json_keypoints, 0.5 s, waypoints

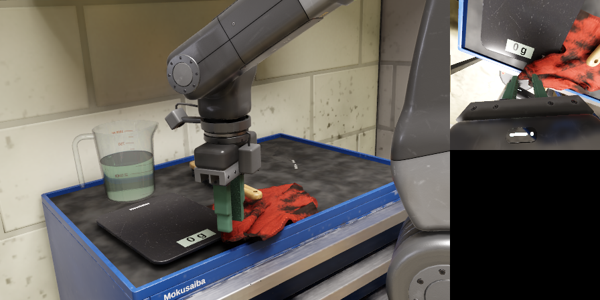R 337 118 59, 0 1 -100, 59 -80 -1, 30. Camera -206 386 343, 86 -42 -28, -45 -89 -6
{"arm": {"points": [336.6, 117.3, 178.7, 321.8, 138.1, 58.8, 351.4, 98.1, 58.5]}}

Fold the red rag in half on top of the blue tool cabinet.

{"arm": {"points": [364.3, 102.7, 190.1, 340.4, 119.5, 70.1, 388.9, 86.5, 70.1]}}
